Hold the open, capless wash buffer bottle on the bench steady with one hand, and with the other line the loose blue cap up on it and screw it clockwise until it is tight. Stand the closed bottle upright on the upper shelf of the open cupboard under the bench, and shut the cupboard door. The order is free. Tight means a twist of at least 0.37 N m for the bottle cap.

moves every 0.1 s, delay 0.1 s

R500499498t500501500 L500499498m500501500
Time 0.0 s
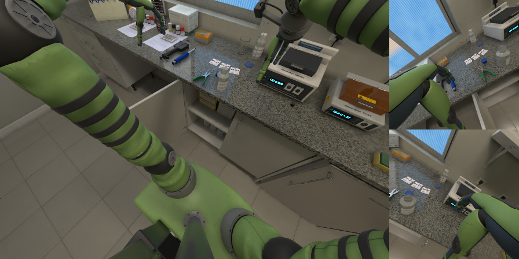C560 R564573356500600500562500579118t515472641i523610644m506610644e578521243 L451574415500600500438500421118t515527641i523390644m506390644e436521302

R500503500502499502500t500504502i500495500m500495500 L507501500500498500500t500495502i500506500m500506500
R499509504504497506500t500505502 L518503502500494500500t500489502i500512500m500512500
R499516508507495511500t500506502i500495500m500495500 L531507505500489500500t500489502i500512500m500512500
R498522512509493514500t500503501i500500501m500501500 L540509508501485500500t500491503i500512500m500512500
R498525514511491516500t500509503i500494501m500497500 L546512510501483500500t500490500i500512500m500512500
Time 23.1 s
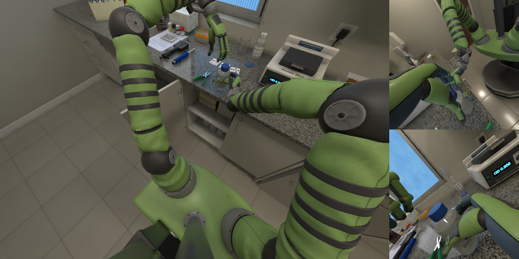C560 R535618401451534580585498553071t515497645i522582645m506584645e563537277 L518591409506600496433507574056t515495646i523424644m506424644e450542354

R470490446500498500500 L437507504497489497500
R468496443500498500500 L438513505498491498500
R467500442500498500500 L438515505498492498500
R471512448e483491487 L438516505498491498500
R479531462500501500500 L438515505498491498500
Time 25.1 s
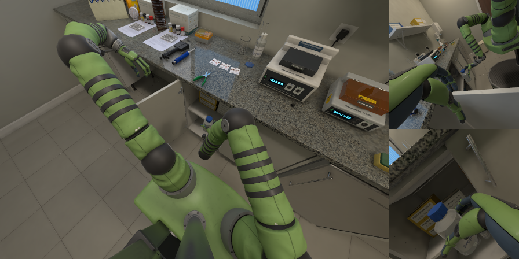C560 R523701378475534591596498528071t515497645i522582645m506584645e534595310 L421632418525597492409526532056t515495646i523424644m506424644e412558349

R508533517500512500500 L497562494500499500500
R506523512500509500500 L497559494
R503512506 L497554494500499500500
L498545495500499500500
L498536495500499500500
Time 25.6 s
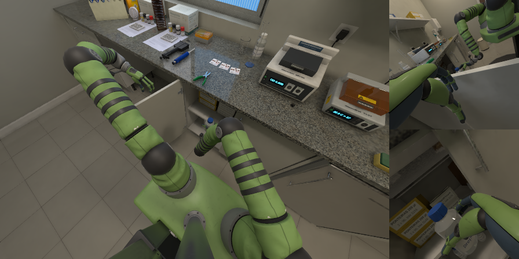C560 R526711384486534593599498515071t515497645i522582645m506584645e533607311 L419658416525596492408526530056t515495646i523424644m506424644e408567353

L498526496
L499514497
hold
hold
hold
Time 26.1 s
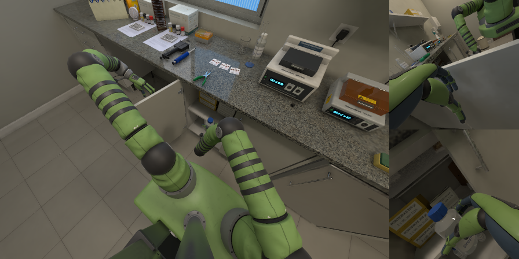C560 R526711384486534593599498515071t515497645i522582645m506584645e533607311 L419665415525596492408527530056t515495646i523424644m506424644e406571354

R505499509 Lt500495501i500505500m500505500
R511500520500501500500 Lt500489501i500511500m500511500
R516501530 Lt500488501i500512500m500512500
R518501534500502500500 Lt500489500i500512500m500513500
R520502537500502500500 Lt500489500i500511500m500512500
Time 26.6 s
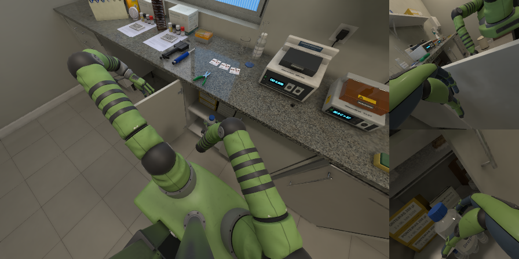C560 R531712393487534593599498514071t515497645i522582645m506584645e536609312 L419665415525596492408526530031t515483647i523437644m506437644e406571354

R521502539500502500500 Lt500490500i500505500m500506500
R521502539500502500500 Lt500495500i500504500m500504500
R520501537 Li500502499m500502499
R518503532500501500500 Lt500493500i499507498m500504498
R515505527501501500500 Lt500499500i500501500m500501500
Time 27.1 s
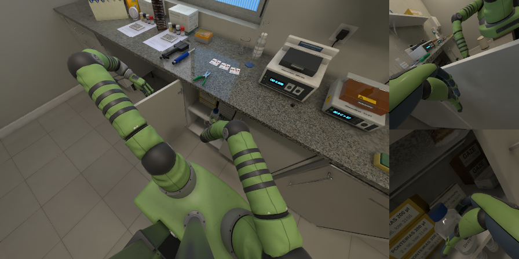C560 R540714410490535593599498511071t515497645i522582645m506584645e542616314 L419665415525596492408526530013t515473647i523446643m506446643e406571354

R510510518 Lt500493500i499504499m500502499
R505515509500501500500 Lt500502500i500497501m500498501
R502515502
R500512499 Li501497501
R500507498
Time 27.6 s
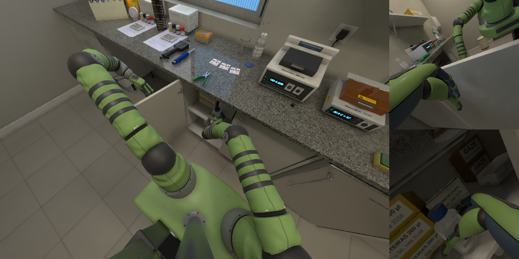C560 R543720415491534593599498510071t515497645i522582645m506584645e543625313 L419665415525596492408526530012t515472647i523445644m506445644e406571354

hold
hold
Rt501520503i499481496m499491498
Rt500507501i500494499m500497499
Rt500499500i500501500m500501500
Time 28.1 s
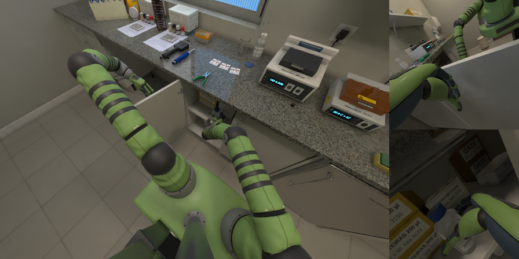C560 R543720416491534594599497510072t515496645i523583645m506584645e543626313 L419665416525596492408526530013t515472647i523445644m506445644e406571354

Rt499499502i499501500m500501500
Rt500503501i499501500m500501500
Rt499500500i499502500m500502500
Rt500494499i500507500m500507500
Rt500484497i500516499m500513499
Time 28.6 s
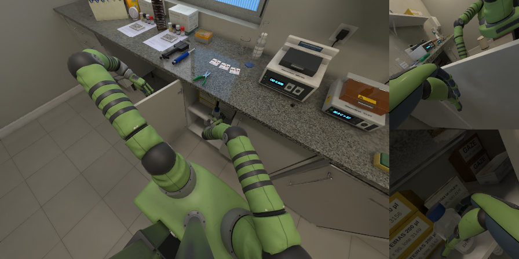C560 R543721415491534593599498510080t515493645i523587645m506588645e543626313 L419665415525596492408526530013t515472647i523445644m506445644e406571354

Rt500483496i500513499m500511499
Rt500490498i500507499m500506499
R500498498t500499499i500500499
R499496489t500503501
R498494479t500502499
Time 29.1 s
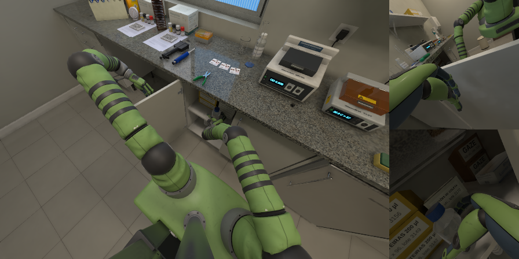C560 R543721414491535593599498510103t515481644i523599644m506599644e543625313 L419665415525596492408526530013t515472647i523445644m506445644e406571354

R495493468t500502499e493479500
R491493461e489478499
R485494458
R480495459
R478495463
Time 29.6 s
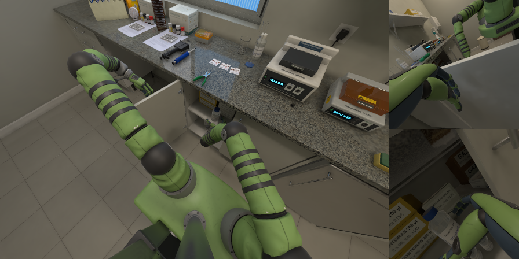C560 R538718398491534593599498510100t515483643i523599643m506599644e539616313 L419665415525596492408526530013t515472647i523445644m506445644e406571354

R480496467
R487497478
hold
hold
R500499499
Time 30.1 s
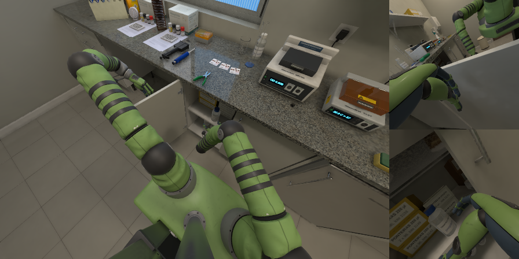C560 R533717389491534593599498510100t515483643i523599643m506599644e536614312 L419665416525596492408526530013t515472647i523445644m506445644e406571354

hold
R499499496 L501499498
R497499482500499500500 L506499492
R494498465500497500500 L513499484500499500500
R493497450501496500500 L519498477500498499500
R495497442501496500500 L522499474500498498500
R510498442500497500500 L524500471499496496500
